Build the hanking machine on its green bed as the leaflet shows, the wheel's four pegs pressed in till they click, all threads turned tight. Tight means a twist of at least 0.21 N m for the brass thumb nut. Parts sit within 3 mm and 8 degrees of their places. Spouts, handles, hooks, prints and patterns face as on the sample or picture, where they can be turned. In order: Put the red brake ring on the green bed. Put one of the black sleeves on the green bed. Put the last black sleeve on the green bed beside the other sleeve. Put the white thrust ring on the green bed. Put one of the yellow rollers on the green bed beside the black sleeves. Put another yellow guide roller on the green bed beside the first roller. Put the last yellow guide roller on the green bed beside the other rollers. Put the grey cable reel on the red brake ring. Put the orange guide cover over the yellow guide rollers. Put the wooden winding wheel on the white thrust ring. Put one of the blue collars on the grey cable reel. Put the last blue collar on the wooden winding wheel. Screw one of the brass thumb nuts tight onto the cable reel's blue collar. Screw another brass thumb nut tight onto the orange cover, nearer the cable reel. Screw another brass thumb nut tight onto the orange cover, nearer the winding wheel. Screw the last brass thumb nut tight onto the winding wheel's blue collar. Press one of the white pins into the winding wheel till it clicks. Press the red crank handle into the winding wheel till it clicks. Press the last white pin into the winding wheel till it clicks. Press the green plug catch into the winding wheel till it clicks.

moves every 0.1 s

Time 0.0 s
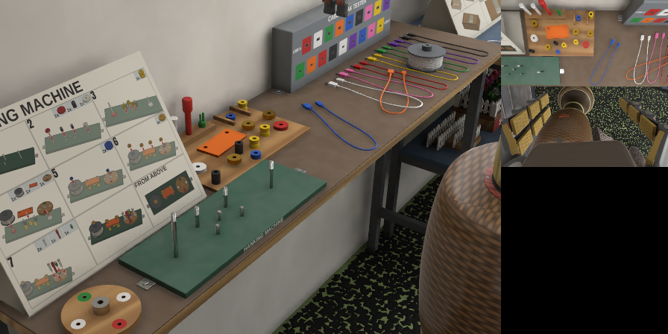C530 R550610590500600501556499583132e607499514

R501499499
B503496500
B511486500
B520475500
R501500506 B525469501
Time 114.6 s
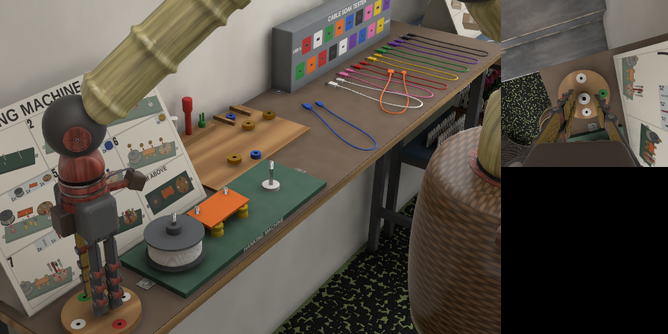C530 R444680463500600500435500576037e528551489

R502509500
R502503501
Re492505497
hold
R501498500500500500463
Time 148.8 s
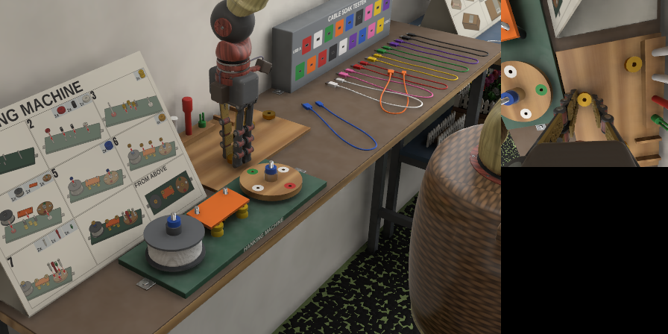C530 R492682577499600501428499569027e551532547

hold
hold
hold
R501497500
R501492500
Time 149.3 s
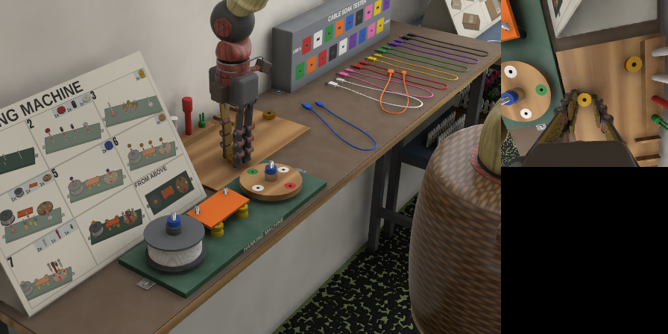C530 R492682577499600501428499569027e551532547

R501485500
R501477500
R501474500
R501478500
R502485500
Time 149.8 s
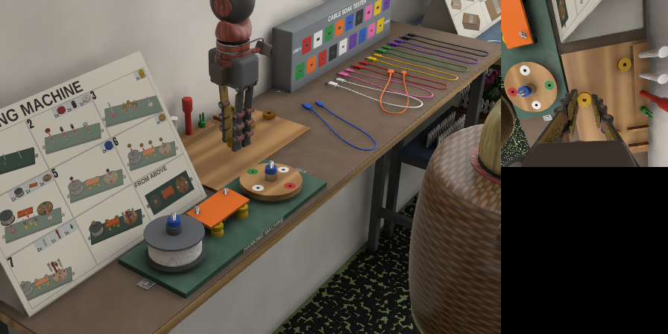C530 R492672577499600501428499569027e556526545

R501491501
hold
hold
hold
R500493495
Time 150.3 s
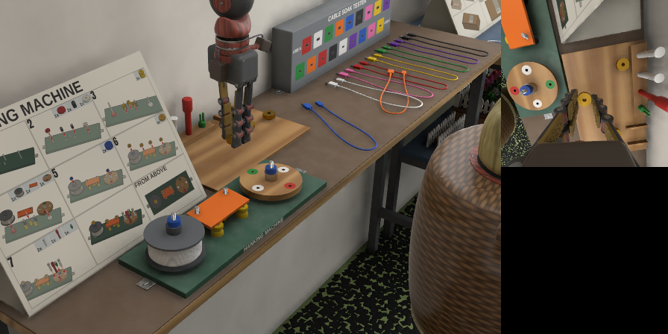C530 R492671577499600501428499569027e557526545

R499487489
R495481478500498500500
R492480468499496500500
R489479458499494500500
R488481452500492500500
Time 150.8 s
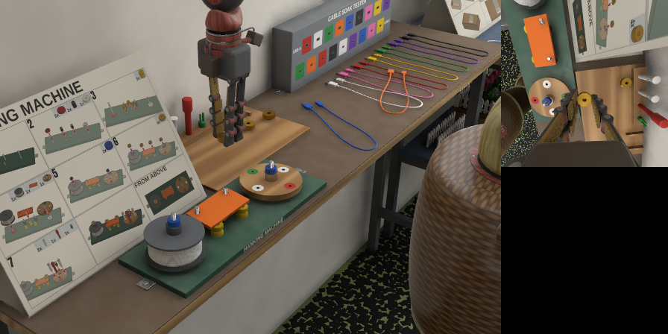C530 R488662561499600501424499565027e559521537

R487481449500491500500
R487483449499490500500
R486483450499490500500
R486483450499490500500
R486484450499491500500
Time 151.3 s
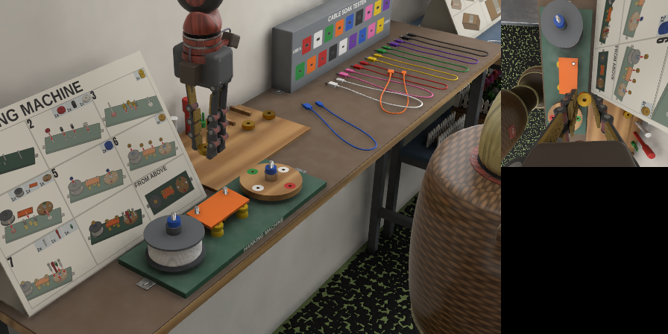C530 R480654535500600502414499551027e560518524

R487485449499491500500
R487486450499490500500
R487486451499490500500
R487487453499491500500
R488488455499492500500
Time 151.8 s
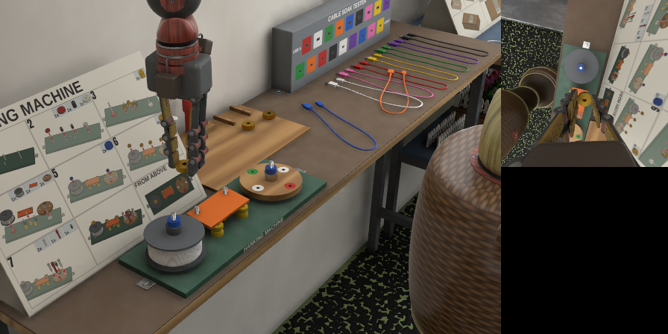C530 R473648509500600501407499536027e558518513

R490490459499494500500
R491492465499496501500
R493495473
R496499482
R499504491500500500500
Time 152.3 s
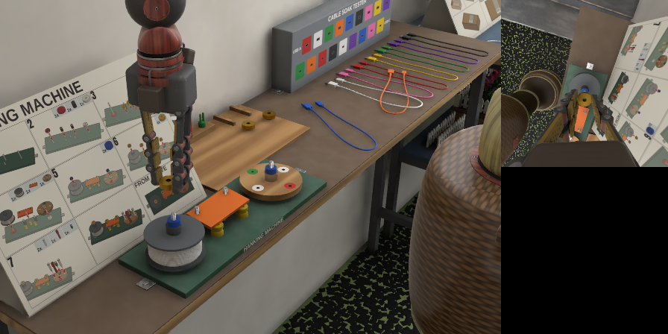C530 R469647494500600501405499531027e556519507

R501506497
R502504500
hold
hold
hold
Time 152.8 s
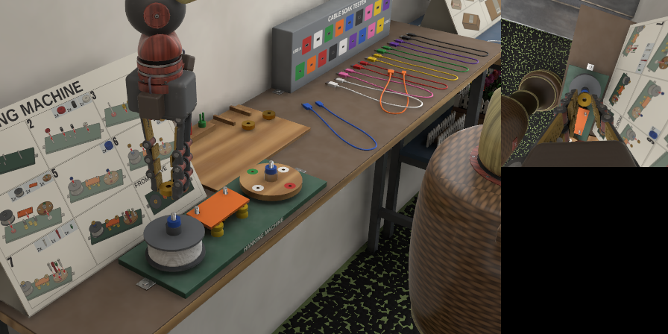C530 R469648494500600501405499531027e555520506

R502504502
R502510505
R503517508
R503518508
R504517505
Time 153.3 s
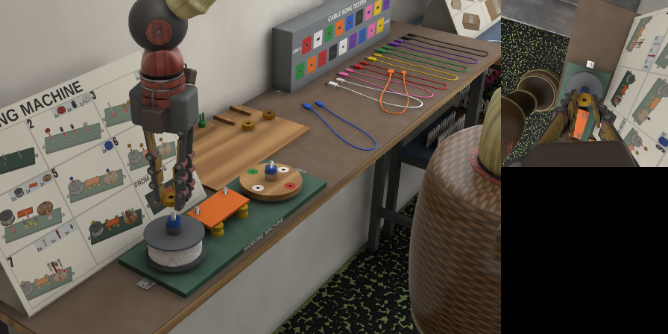C530 R469656496500600501405499531027e552522507

R503513502
R502509501
R502507500
R502505500
R502505501
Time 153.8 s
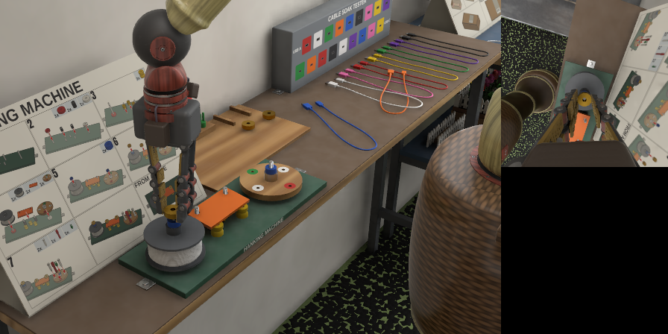C530 R469661497499600501405499531027e550525507

hold
hold
R502501501500522500500
R502500500500545500500
R502500500500557500500
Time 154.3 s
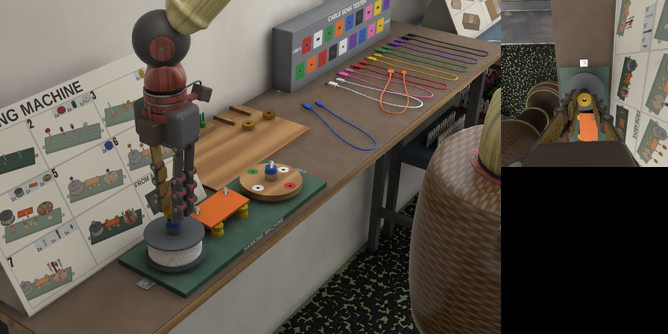C530 R469661496500600501424499565027e549525507

R502500500500558500500
R502500500500558501500
R502500500500557501500
R501500500500557501500
R501500500500558500500
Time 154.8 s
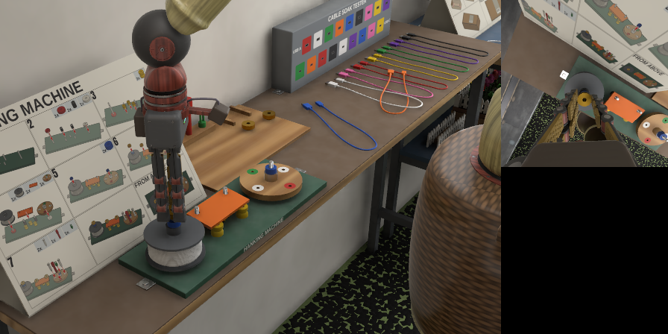C530 R469661496500600501515500599027e550525507

R501500500501558500500
R501500500501558501500
R501500500501558501500
R501500500500558501500
R501500501500558501500
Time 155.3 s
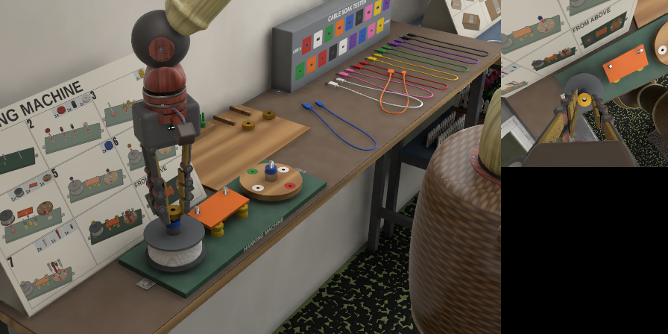C530 R469661496500600501592500538027e549525506

R501500501500558501500
R501500501501558501500
R501500501501558501500
R501500501501557501500
R501500501500557501500
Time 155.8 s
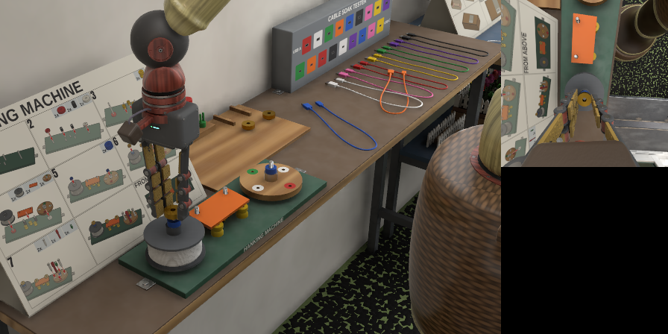C530 R469661496500600501581500442027e549526506

R501500501500558501500
R501500501501554501510
R501500501501535500509
Re493499498
hold
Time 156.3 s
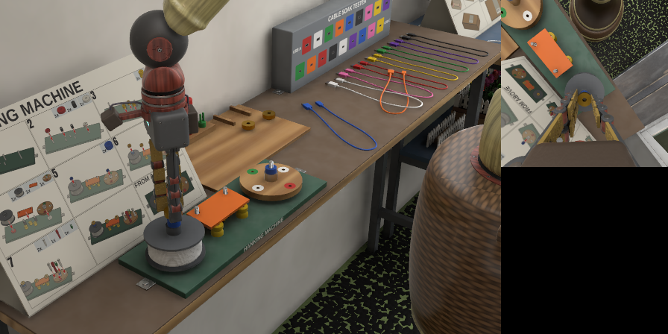C530 R469662496500600501533501406029e549525507

hold
R502498500
hold
hold
hold
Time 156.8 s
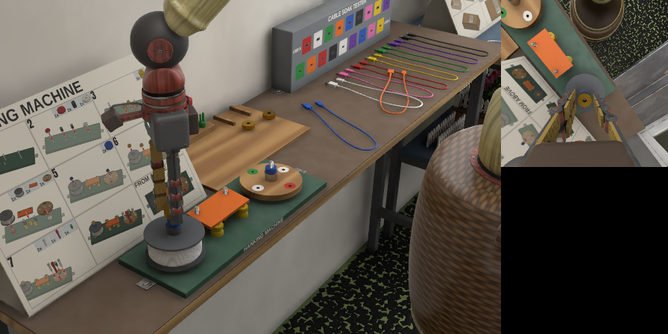C530 R469662496500600501533501406036e549525506

hold
R501498500500478500500
R502497500500455500500
R502497500499444500500
R502498500499443500500
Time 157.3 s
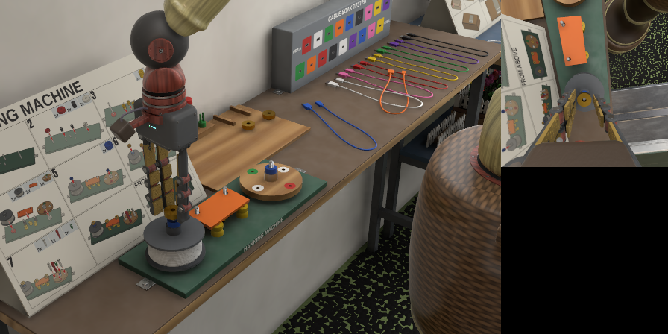C530 R469662496500600501581501441036e549525506

R502499501500442500500
R502498500500442500500
R502498500500443500500
R501498500500443499500
R502498501500442499500
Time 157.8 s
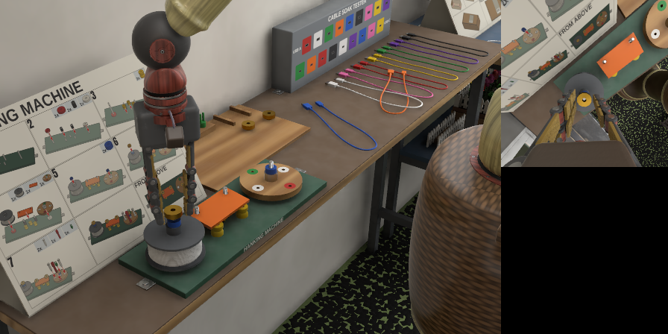C530 R469662496500600501592500539036e549525506

R501498501499442499500
R502498501499442500500
R502498501500443500500
R502498500500443500500
R502498500500442500500
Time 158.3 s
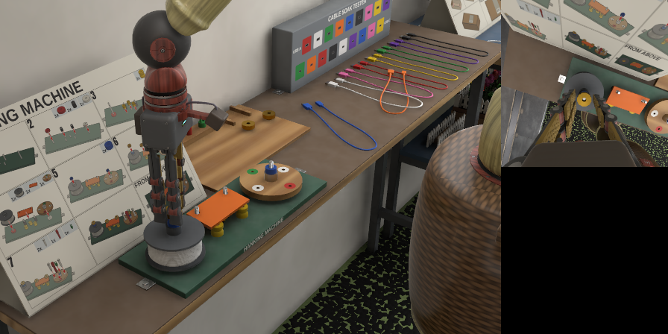C530 R469662496499600501514499599036e549525506

R501499501500442500500
R501498501500442499500
R501498501500443499500
R501498500500443500500
R502499500499442500500
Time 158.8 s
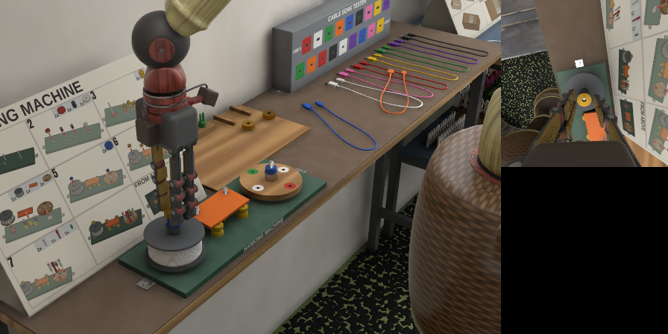C530 R469662497499600501423499563036e549525506

R501498500500442500500
R501498501500443500500
R501498500500443500500
R501498501500442499500
R501498500500442499500
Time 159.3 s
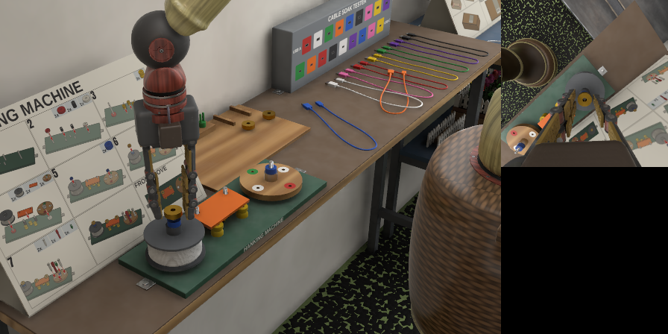C530 R469662497500600501406500466036e549525506

R501498500499442500500
R501498500499442500500
R501498500500443500500
R501498500500447500500
R502498500500465500500
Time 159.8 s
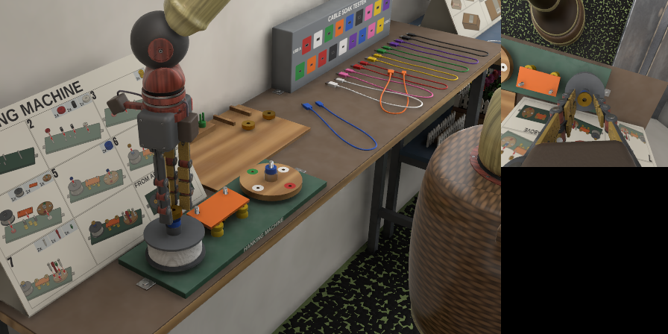C530 R469662496500600501475501403036e549525506

hold
hold
R501498500500500500464
hold
hold
hold
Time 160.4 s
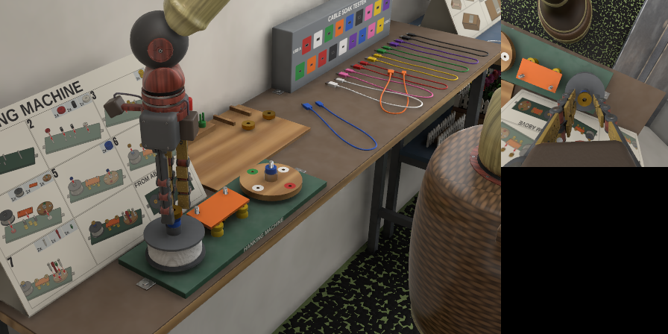C530 R469662496500600501481501402036e549525506

hold
hold
hold
hold
hold
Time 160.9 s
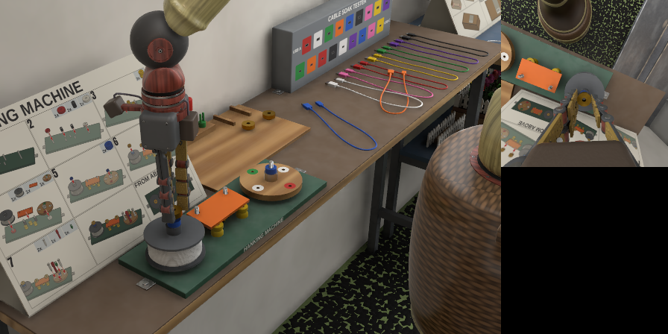C530 R469662496500600501481501402027e549525506

hold
R502498501500504500500
R502498501500523500500
R502499502500544501500
R502499502500555501500
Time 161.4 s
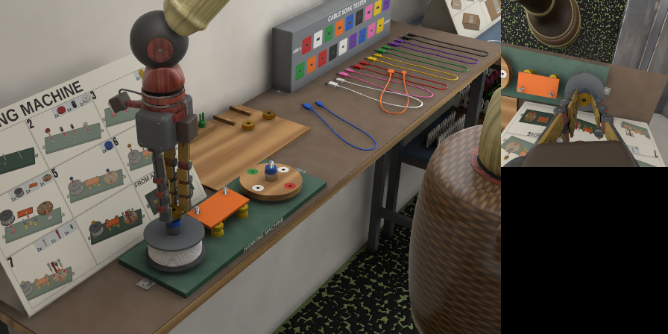C530 R469662496500600501452500412027e549525507

R502499501500558500500
R503499501500558500500
R503498501500558500500
R503498501501558500500
R503498500501558500500
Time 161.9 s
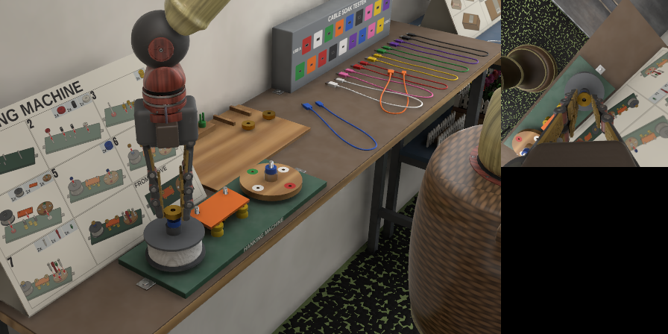C530 R469662497500600501400500496027e549525507

R503498500500558500500
R503498500500558501500
R502499500500558501500
R502498500500558500500
R502498500500558500500
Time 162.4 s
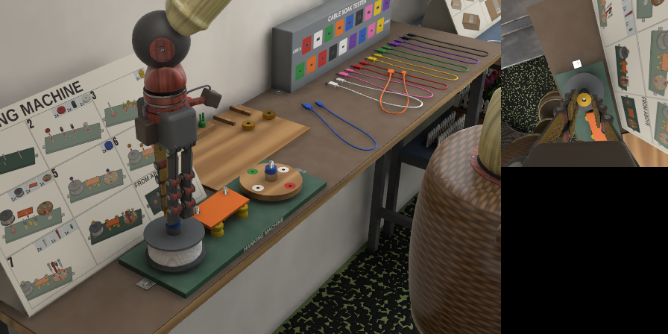C530 R469662497500600501445499584027e549525507

R502498500501557500500
R502498499501557501500
R501499499501558501500
R501498500500558501500
R501498500500558500500
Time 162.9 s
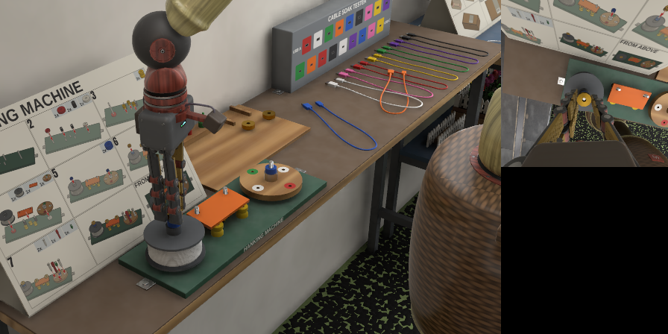C530 R469662496500600501543500590027e550525506

R501498500500558500500
R501498500501558501500
R501498500501557501500
R500498500501557501500
R500498501500558501500
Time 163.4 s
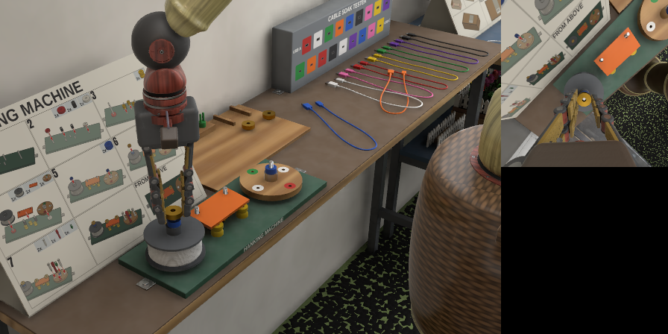C530 R469662496500600501600500510027e549526506

R500498501500558501500
R500498501500558501500
R501498501501558501500
R501498501501558501500
R501498501501554501510
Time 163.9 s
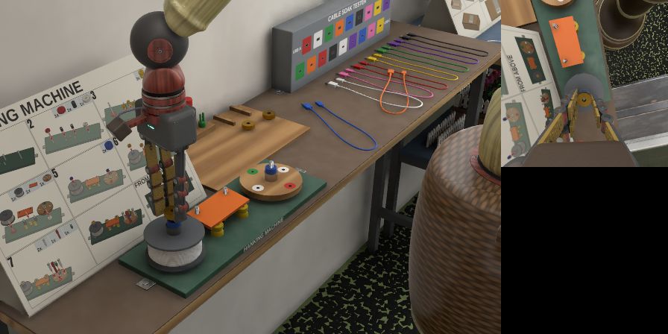C530 R469662496500600500559500420027e549526506

R501498501501534501509
R501498501501513501500
hold
hold
R502498500
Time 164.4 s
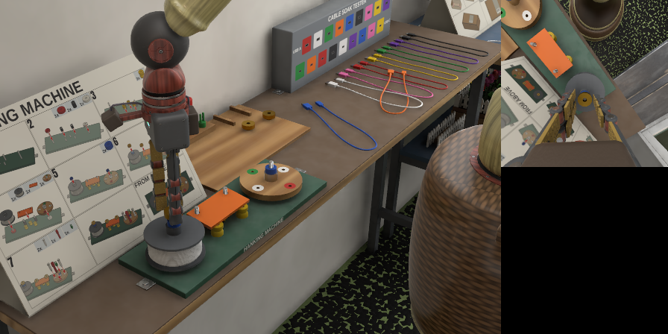C530 R469662496500600501532501405036e549526506

hold
Re491500500
hold
hold
hold
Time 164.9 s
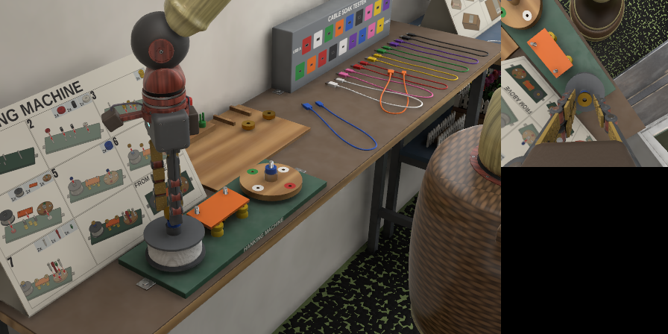C530 R469662496499600501533501406036e549525506

hold
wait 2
R501498500500478500500
R501499500500455500500
R502499500500443499500
R502498500500443499500
